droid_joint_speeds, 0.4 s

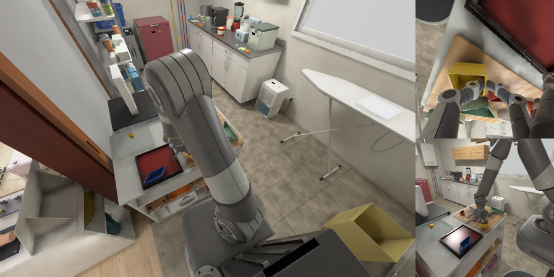R joints -24 28 -9 129 -54 21 18, 524 38 59, 26 -25 -93, 78 63 5, 0, tips 0 -11 175, 30 119 161, 0 10 177, -30 119 162. Torso joints 792. Base. Camera 10 127 814, 57 -24 -79, -39 -92 0

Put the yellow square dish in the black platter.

[0.02, -0.15, 0.29, -0.18, 0.20, 0.47, -0.45, 1.00, 0.000, 0.004, -0.003, 0.000, -0.025, 0.016, 0.000, -0.004, -0.004, 0.000, -0.025, 0.016, 0.000, 0.000, 0.000, 0.000]
